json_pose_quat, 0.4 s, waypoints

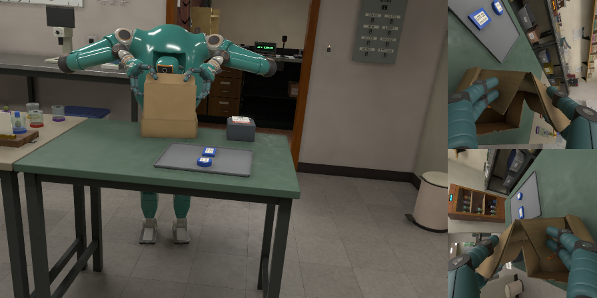R 522 -83 1032, 65 57 -50, -16 -55 -82, 77, tips 0 -48 146, 12 47 147, -12 47 146. L 525 102 1030, 64 -57 -52, 14 -57 81, 79, tips 0 49 145, 12 -47 147, -12 -47 146. Base. Camera 2216 6 1334, -94 14 -32, 12 99 7
{"right": {"position": [0.522, -0.083, 1.032], "rotation": [0.414, -0.836, 0.231, -0.276], "gripper": 0.077, "thumb": [0.000, -0.048, 0.146], "index": [0.012, 0.047, 0.147], "middle": [-0.012, 0.047, 0.146]}, "left": {"position": [0.525, 0.102, 1.030], "rotation": [0.409, 0.844, 0.216, 0.271], "gripper": 0.079, "thumb": [0.000, 0.049, 0.145], "index": [0.012, -0.047, 0.147], "middle": [-0.012, -0.047, 0.146]}, "base": [0.000, 0.000, 0.000]}

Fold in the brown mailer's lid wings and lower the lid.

{"right": {"position": [0.505, -0.073, 1.005], "rotation": [0.357, -0.891, 0.192, -0.203], "gripper": 0.078, "middle": [-0.012, 0.045, 0.147]}, "left": {"position": [0.506, 0.093, 1.004], "rotation": [0.344, 0.898, 0.178, 0.208], "gripper": 0.077, "thumb": [0.000, 0.048, 0.145], "index": [0.012, -0.048, 0.146], "middle": [-0.012, -0.045, 0.146]}}
